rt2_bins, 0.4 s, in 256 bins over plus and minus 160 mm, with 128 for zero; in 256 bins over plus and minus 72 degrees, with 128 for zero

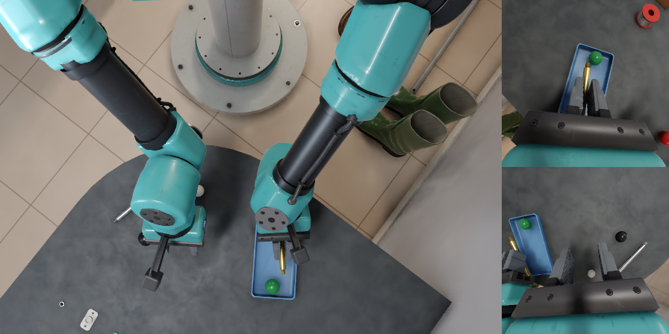R 701 -105 945, 43 -4 -90, -10 -99 0, 40. L 725 80 876, 71 0 -70, 2 -100 1, 11. Camera 651 25 1759, -10 0 -100, 4 100 0

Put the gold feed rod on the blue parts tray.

0 111 98 134 128 128 128 145 129 125 120 129 128 131 255
